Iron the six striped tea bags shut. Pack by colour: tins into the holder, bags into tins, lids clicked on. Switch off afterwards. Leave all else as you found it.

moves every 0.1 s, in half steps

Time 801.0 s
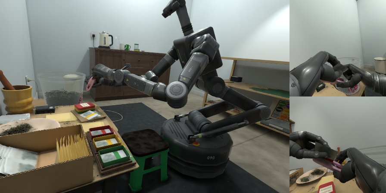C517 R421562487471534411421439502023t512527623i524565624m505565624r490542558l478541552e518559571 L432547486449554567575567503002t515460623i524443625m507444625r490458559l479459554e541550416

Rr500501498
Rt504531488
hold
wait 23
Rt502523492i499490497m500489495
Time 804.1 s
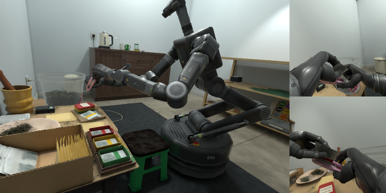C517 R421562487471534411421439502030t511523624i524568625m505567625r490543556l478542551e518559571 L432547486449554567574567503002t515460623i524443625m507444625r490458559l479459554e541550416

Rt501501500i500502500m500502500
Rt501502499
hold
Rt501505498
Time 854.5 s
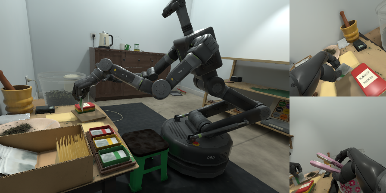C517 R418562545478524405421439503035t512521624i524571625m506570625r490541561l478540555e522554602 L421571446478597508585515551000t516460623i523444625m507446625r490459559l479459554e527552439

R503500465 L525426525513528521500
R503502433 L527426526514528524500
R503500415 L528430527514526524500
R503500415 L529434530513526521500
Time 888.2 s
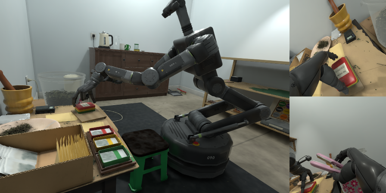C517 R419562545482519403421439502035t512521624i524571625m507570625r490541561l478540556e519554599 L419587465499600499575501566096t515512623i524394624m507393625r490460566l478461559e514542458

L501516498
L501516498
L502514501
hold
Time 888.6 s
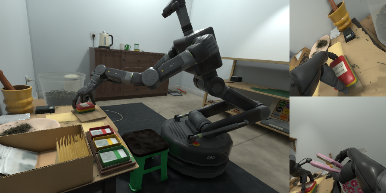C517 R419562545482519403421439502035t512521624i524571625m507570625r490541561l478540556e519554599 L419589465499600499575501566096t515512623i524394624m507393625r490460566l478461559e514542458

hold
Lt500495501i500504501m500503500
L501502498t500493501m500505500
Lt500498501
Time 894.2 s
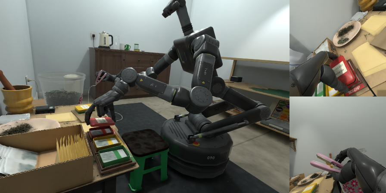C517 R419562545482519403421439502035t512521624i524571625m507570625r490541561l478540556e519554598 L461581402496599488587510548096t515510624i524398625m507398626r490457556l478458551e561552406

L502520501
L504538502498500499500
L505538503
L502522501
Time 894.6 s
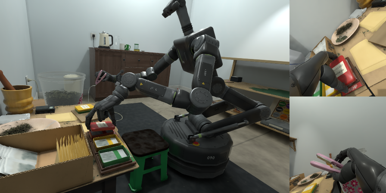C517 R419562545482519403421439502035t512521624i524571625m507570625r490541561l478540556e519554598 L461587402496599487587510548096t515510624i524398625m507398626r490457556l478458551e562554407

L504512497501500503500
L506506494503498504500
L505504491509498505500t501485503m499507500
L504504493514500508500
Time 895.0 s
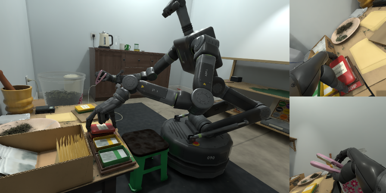C517 R419562545482519403421439502035t512521624i524571625m507570625r490541561l478540556e519554598 L462589401494599490587510549096t515510624i524398625m507398626r490457556l478458551e564554407

L500504496
L496502498
L494500499
L496502500501500498500
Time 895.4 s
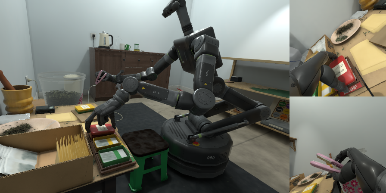C517 R419562545482519403421439502035t512521624i524571625m507570625r490541561l478540556e519554598 L461589400492599494586510549096t516510624i524398625m506398625r490457556l478458551e565554407

L496504500506500494500
L498508499505500491500
L500508500505500491500
L500508500504500493500
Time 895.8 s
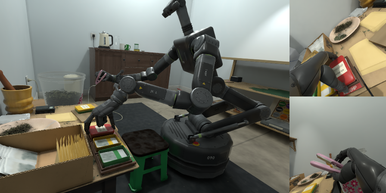C517 R419562545482519403421439502035t512521624i524571625m507570625r490541561l478540556e519554598 L461591400497600497587504550096t516510624i524398625m506398625r490457556l478458551e562553407

hold
L500502500501500498500
hold
Lt499485503m500506501
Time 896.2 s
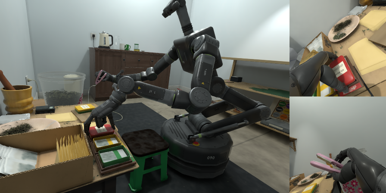C517 R419562545482519403421439502035t512521624i524571625m507570625r490541561l478540556e519554598 L461591400499600499587501549096t516510624i524398625m506398625r490457556l478458551e561553407

L502500501
hold
hold
hold
L502504501t501474504i499515503m500512501r500500501
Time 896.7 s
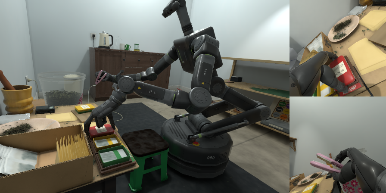C517 R419562545482519403421439502035t512521624i524571625m507570625r490541561l478540556e519554598 L461591400499600499587501549096t515510624i524398625m506398626r490457556l478458551e561553407

L502510501t501458503i499523503m500520500
L500514500t502455502i499525503m500521500
L503520499t502453501i499525502m499522499
L503524499t502454501r500499499
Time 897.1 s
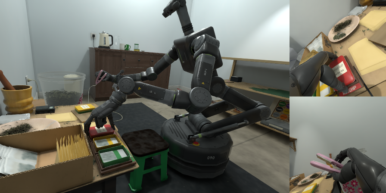C517 R419562545482519403421439502035t512521624i524571625m507570625r490541561l478540556e519554598 L461592400498600498587502550096t515510624i524400625m506400626r490457557l478458551e561553407

L503526499
hold
L504526500t502451501i499523502m500520499
Lt502452501i499522502m500519499
L504526500t502453502i499521502m500518500
Lt502455502i499520502m500517500
Lt502456502
hold
Lt502457502i499519502m499516500
Lt502457503
hold
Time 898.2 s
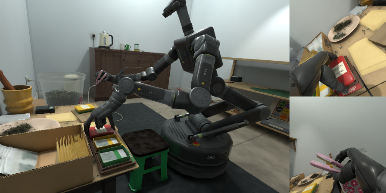C517 R419562545482519403421439502035t512521624i524571625m507570625r490541561l478540556e519554598 L460592400498600499587502550096t514512623i523401625m506400625r490457556l478458551e561554407

Lt502459503m500515500
L504518500
L504508500
L504500500
L504494500t501468504i499515503m500512501
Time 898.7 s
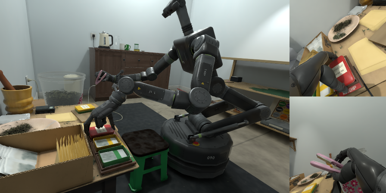C517 R418562545482519403421439502035t512521624i524571625m507570625r490541561l478540556e519554598 L461592400499600499587501550095t514510623i524400625m507399625r490457556l478458551e561553407

L504494502t500489502i500506501m500505500
L502494501t500502500i500501500m500501500
Lt500503499i500501500m499500500
Li500499500m500499500
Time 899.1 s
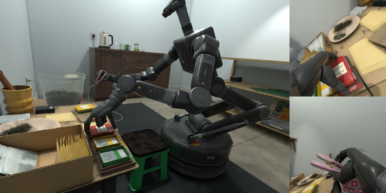C517 R418561545482519403421439502035t512521624i524571625m507570625r490541561l478540556e519554599 L461590400499600499587501550096t514514622i524399625m506398625r490457556l478458551e561553407

Lt500501500i500498501m500498500
Lt500502499i500495499m500495500r500501501l500500501
Lt501501500m500496500r500502503l501502503
Lt501499500r500503505l501503504
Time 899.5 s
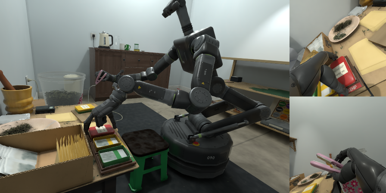C517 R419562545482519403421439502035t512521624i524571625m507570625r490541561l478540556e519554598 L461590400499600499587501550096t514515622i524394624m506394625r490458558l478459553e561553407

Lt501498501r500502506l500501504
Ll500501502
L502488501i500501501l500500502
L504472502r500500502
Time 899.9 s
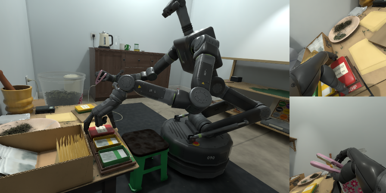C517 R419562545482519403421439502035t512521624i524571625m507570625r490541561l478540556e519554598 L461589401499600499587501550096t515513623i524393624m506394625r490460563l478460556e561553407

L509444505t500499500r500500502l500500502
L515426510r500500502
L508418518r500500502l500500502
L495428525500498500500
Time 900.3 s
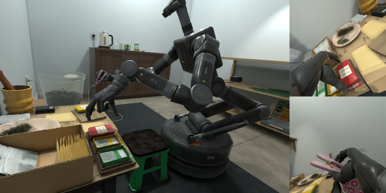C517 R419562545482519403421439502035t512521624i524571625m507570625r490541561l478540556e519554598 L462573403499600498587502550096t515512623i524395624m506394625r490460565l478461559e560550404

L475456546501496498500l501500501
L458488568501492498500
L445512588501490498500
L440520597500490500500
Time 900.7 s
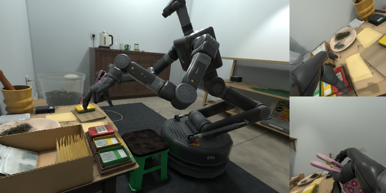C517 R419562545482519403421439502035t512521624i524571625m507570625r490541561l478540556e519554598 L452571418500600499584500555096t515512623i524395624m506394625r490460566l479460559e547551412

L437518602500492500500
L439514603500492500500
L438506605502490501500e428490577
L437504602502490501500
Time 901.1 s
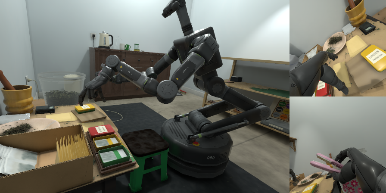C517 R419562545482519403421439502035t512521624i524571625m507570625r490541561l478540556e519554598 L440573437500600500580500560096t515512623i524395624m506394625r490460566l479460559e531551428

L439506599499492502500
L443512594499492502500
L447522587500492500500
L454528575502494501500
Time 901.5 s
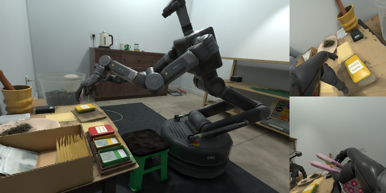C517 R419562545482519403421439502035t512521624i524571625m507570625r490541561l478540556e519554599 L427576457501600500576500565096t515512623i524395624m506394625r490460566l479460559e518546446

L466528557502496501500
L478520536
L490510518499498502500
L499504506
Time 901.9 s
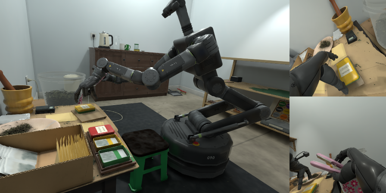C517 R419562545482519403421439502035t512521624i524571625m507570625r490541561l478540556e519554599 L421580466500600500575500567096t515512623i524395624m506394625r490460566l479460559e514542455

hold
L501502498
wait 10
L501500498
hold
hold
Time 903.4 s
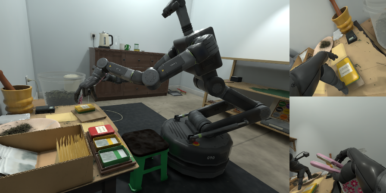C517 R419562545482519403421439502035t512521624i524571625m507570625r490541561l478540556e519554599 L421580466500600500575500567096t515512623i524395624m506394625r490460566l479460559e514542455

hold
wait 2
L493526496499502502500
L485550494
L489552496
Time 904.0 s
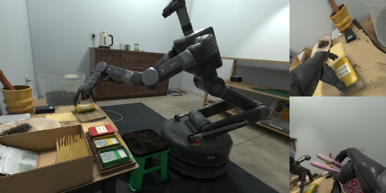C517 R418562545482519403421439502035t512521624i524571625m507570625r490541561l478540556e519554599 L419587465500600499575501566096t515512623i524395624m506394625r490460566l479460559e514542456

L494534499
L498522499
L501518498499502502500
L501516498
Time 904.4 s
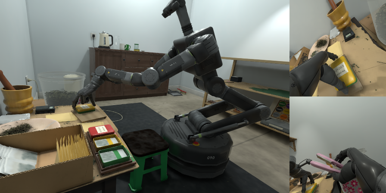C517 R419562545482519403421439502035t512521624i524571625m507570625r490541561l478540556e519554599 L419591465499600499576502565096t515512623i524395624m506394625r490460566l479460559e514542457

L503514499
L502508501
hold
hold
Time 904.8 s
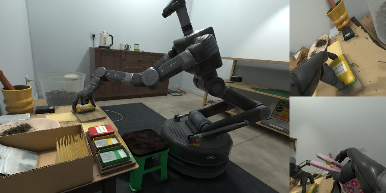C517 R419562545482519403421439502035t512521624i524571625m507570625r490541561l478540556e519554599 L419593465499600499576502565096t515513622i524394624m506394625r490460566l479460559e514542457

Lt500496502m500503500
Lm500505500
hold
Lt500496501m500501500
Lt500490503i500504502m500503501r500500499
Lt501484504i500507502m500506501r500500497l500500497
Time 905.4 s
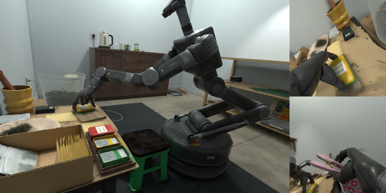C517 R419562545482519403421439502035t512521624i524571625m507570625r490541561l478540556e519554599 L419593465499600499576502565096t515511623i524393624m506396625r490460566l479460559e514542457

Lt501482504i499509503m500508501
Lr500500497
Lr500500497l501499498
Li500507502l501499498
Lt500484503r500500497l501499498
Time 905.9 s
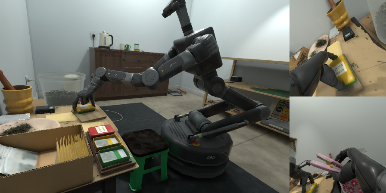C517 R419562545482519403421439502035t512521624i524571625m507570625r490541561l478540556e519554599 L419592465499600499576502565096t515509624i524395624m506397626r490460561l479460555e514543457

Lr500500497l500500498
hold
Lr500499497l500500498
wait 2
Lr499499499l500499499
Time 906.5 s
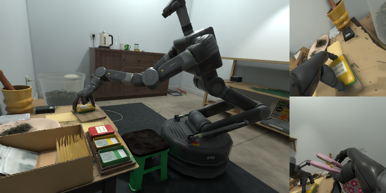C517 R419562545482519403421439502035t512521624i524571625m507570625r490541561l478540556e519554599 L418592465499600499576502565096t515509624i524395624m506397626r490459557l479459552e514543457

hold
hold
L509474489r500498499
L517446473e509506459
L531440451498504499500
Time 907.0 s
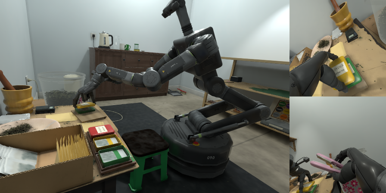C517 R418562545482519403421439502035t512521624i524571625m507570625r490541561l478540556e519554599 L421585461499600498576502565096t515509624i524396625m506397626r490457556l478458551e515544453

L545454431497506501500
L553470415497506501500
L558476407496506500500
L561482401496508500500
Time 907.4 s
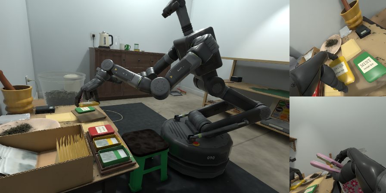C517 R419562545482519403421439502035t512521624i524571625m507570625r490541561l478540556e519554599 L433578444498600496579504561096t515509624i524396625m506397626r490457556l478458551e525550437

L563486402496508500500
L563492402496506500500e562506416
L563496402496506500500
L561498401497506501500
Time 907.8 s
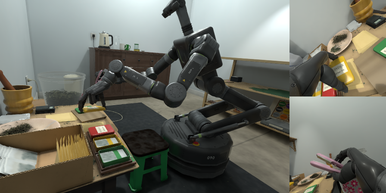C517 R419562545482519403421439502035t512521624i524571625m507570625r490541561l478540556e519554599 L446577423497600492582507557096t515509624i524396625m506397626r490457556l478458551e539552419

L560500403497506501500
L562502404496506500500
L563504402496506500500
L557508408496506500500
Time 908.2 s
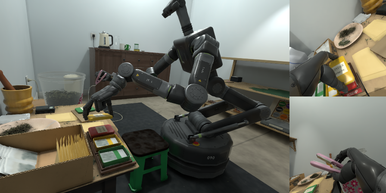C517 R419562545482519403421439502035t512521624i524571625m507570625r490541561l478540556e519554599 L460577402496599490584509553096t515509624i524396625m506397626r490457556l478458551e556550405

L553512417497506501500e569470449
L550516422497504501500
L546518429497504501500
L537518445
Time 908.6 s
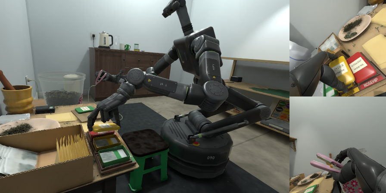C517 R419562545482519403421439502035t512521624i524571625m507570625r490541561l478540556e519554598 L470580386496599488586510550096t515509624i524396625m506397626r490457556l478458551e570544396

L525510463
L512504482498500499500
hold
hold
hold
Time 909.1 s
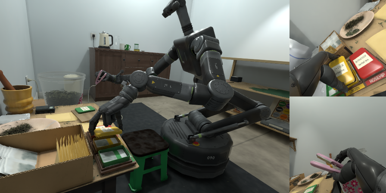C517 R419562545482519403421439502035t512521624i524571625m507570625r490541561l478540556e519554598 L472581383496599487586510549096t515509624i524396625m506397626r490457556l478458551e574542394

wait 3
L501502503
hold
L502500501
hold
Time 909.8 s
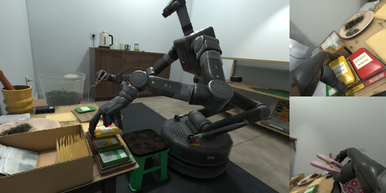C517 R419562545482519403421439502035t512521624i524571625m507570625r490541561l478540556e519554598 L472581383496599487586510549096t515509624i524396625m506397626r490457556l478458551e574542395

hold
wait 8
Lt501485503i499506502m500508501
L502510501501500503500
L504526502503498504500
